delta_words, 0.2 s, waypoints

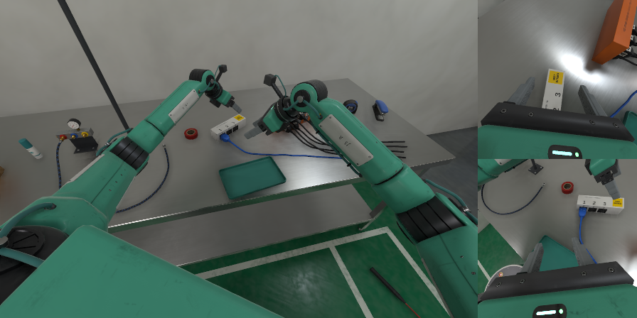R 45 400 511, -61 73 30, 46 1 89, 56. L -32 480 780, 47 77 42, 68 -2 -73, 85. Camera 607, 0 73 69, 100 0 0

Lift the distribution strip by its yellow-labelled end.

R left 4 down 1 away 4 tipaway 0 L right 11 down 32 away 16 ccw 1 tipleft 2
